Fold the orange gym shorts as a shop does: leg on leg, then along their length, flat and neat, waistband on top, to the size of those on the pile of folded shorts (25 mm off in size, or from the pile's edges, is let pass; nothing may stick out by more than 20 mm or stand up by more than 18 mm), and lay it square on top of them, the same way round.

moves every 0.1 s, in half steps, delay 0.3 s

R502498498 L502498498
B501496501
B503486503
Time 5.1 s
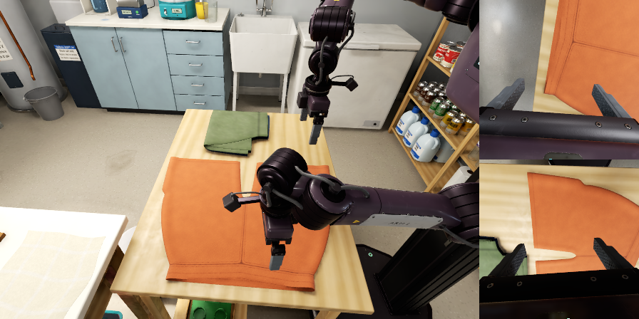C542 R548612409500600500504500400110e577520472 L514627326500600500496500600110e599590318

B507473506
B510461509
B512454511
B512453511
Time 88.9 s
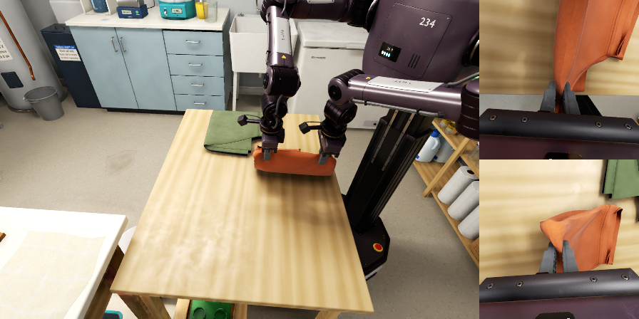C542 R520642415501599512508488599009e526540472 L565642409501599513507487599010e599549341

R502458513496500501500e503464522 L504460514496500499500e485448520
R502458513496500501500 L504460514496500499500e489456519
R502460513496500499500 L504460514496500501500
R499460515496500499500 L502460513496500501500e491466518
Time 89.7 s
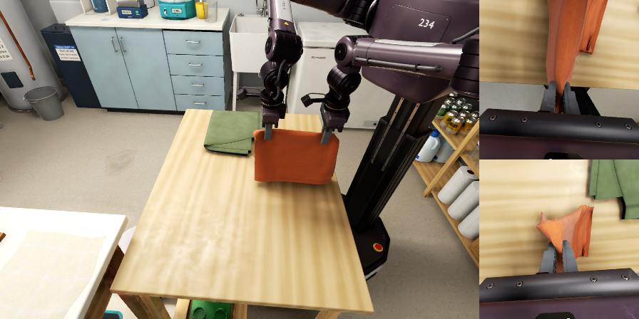C542 R520625421501600506507494600009e526528485 L565625415500600506507494600010e594533348

R500464511497500501500e508472513 L503466510498500499500e502466518
R501466509497500501500e507482517 L504470508496500499500
R501470509e505488517 L503470510
R501472509498500499500e504490514 L503472510497500501500e500480513
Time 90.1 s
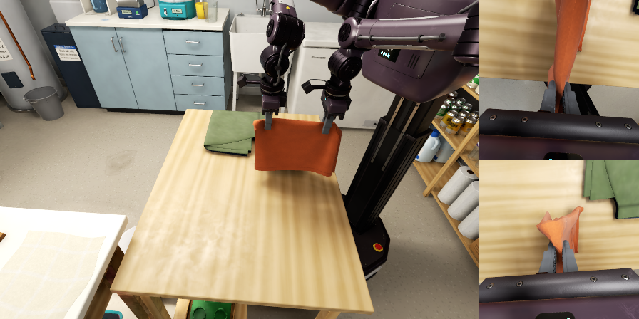C542 R520618424501600503508497600009e527522490 L565617418500600503507497600010e593523353

R500472506 L504474508497500501500e503472516
R500474506497500501500 L504478508e505472517
R502480505 L504482506498500499500e504478514
R503488503 L504488501e502488507
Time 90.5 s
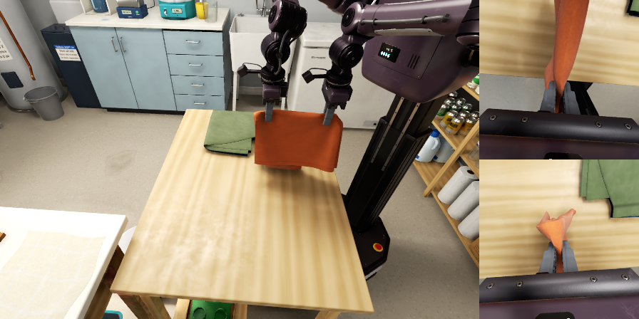C542 R520611426500600501508499600009e528518495 L565611420500600501507499600010e594518356

hold
R501498498
hold
hold
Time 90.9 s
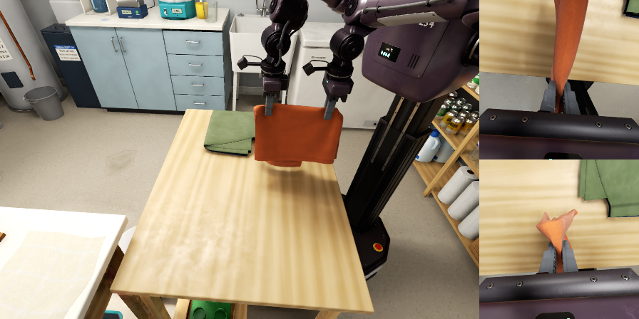C542 R520607427500600500507500600009e529517498 L565607422500600499507501600010e594513359

hold
hold
hold
hold
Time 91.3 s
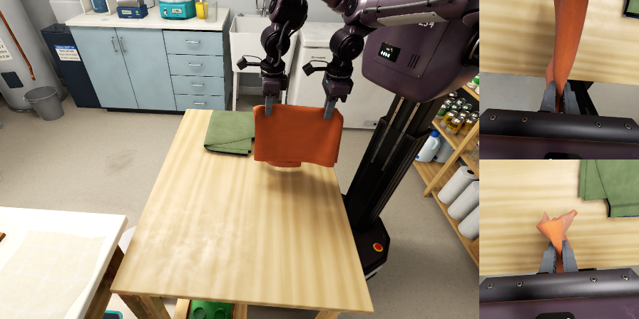C542 R520607427500600500507500600009e529517497 L565607421500600500507500600010e594513359

hold
hold
hold
hold
